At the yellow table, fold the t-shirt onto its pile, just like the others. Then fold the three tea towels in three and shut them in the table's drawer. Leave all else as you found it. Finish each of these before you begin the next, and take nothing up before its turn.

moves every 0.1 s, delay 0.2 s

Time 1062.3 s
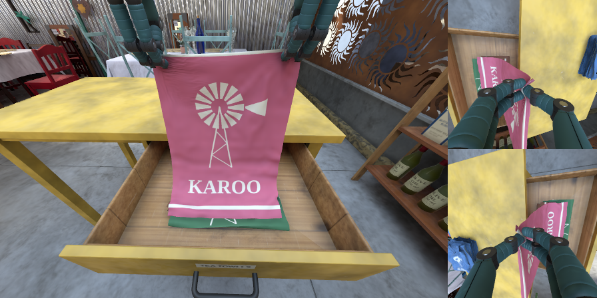C540 R530510330501595531497531405000t500495646i512507647m488505647e585420274 L468512332501595531503469595000t500508643i512497645m488497646e412425276 E500540

R500500500 L500500500
hold
hold
hold
hold
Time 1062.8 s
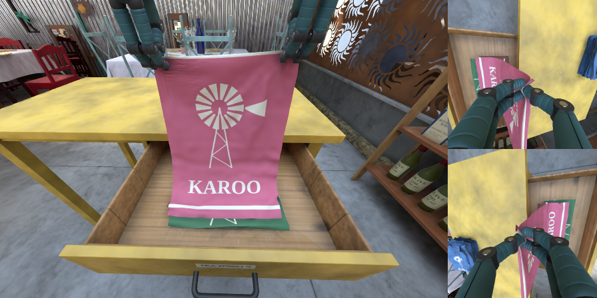C540 R530510330501595531497531405000t500495646i512507647m488505647e585420274 L468512332501595531503469595000t500508643i512497645m488497646e412425276 E500540

hold
R500502501 L500501502
R500504503 L500503503
R500506505 L500506505
R501507507 L500508506
R501510508 L500511507
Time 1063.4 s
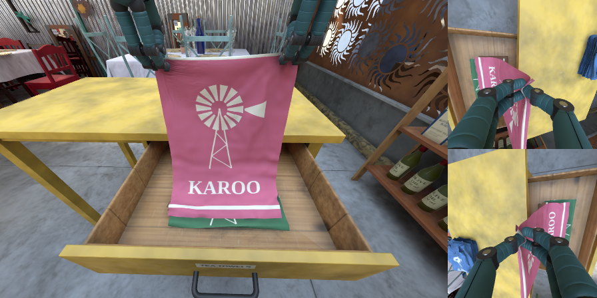C540 R530512331501595531497531405000t500495646i512507647m488505647e584421275 L468514334501595531503469595000t500508643i512497645m488497646e413426277 E500540

R501513507e494505505 L501513507
R500515505 L501515506
R500515504 L500515504e505506504
R500516502 L500516501e504506504
